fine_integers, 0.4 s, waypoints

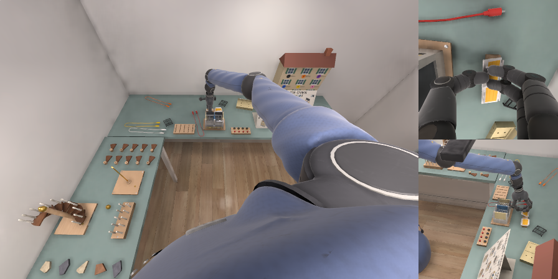R 1008 -540 49, 20 -10 -98, 87 -43 22, 0, tips 0 -10 158, 15 8 160, -15 8 160. Base. Camera 125 -45 937, 53 -29 -80, -49 -87 0
100779,-53970,4949,25008,15545,1692,0,0,-1001,15811,1517,842,15987,-1517,799,16014,0,0,0

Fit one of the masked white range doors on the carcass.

98990,-52874,19422,22638,17823,1644,0,0,-621,15573,1517,566,15859,-1517,417,15793,-10,13,-1
